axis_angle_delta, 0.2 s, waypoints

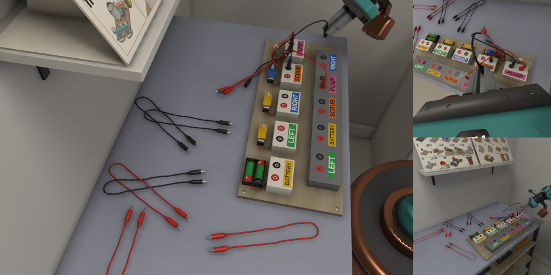R 438 -331 188, 68 20 -71, 29 -96 1, 11. Camera 797 587 852, -1 -63 -78, -100 1 0

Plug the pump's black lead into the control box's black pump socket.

position: -1.7 3.6 -5.8; rotation: 0.18 -0.66 -0.73 11.2; gripper: 0.0
